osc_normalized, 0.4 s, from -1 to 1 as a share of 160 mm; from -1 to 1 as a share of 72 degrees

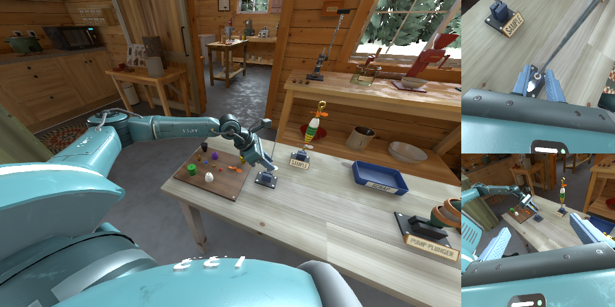R 288 -308 363, 54 79 -28, 83 -56 3, 110. L 512 98 83, 31 -62 -72, -89 -45 0, 28. Base. Head 28 41. Camera 104 39 473, 66 35 -66, 47 -88 0

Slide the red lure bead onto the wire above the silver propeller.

[0.000, 0.000, 0.000, 0.000, 0.000, 0.000, -1.00, -0.055, 0.119, 0.087, 0.000, 0.000, 0.000, 0.50, 0.000, 0.000, 0.000, 0.000, 0.000]
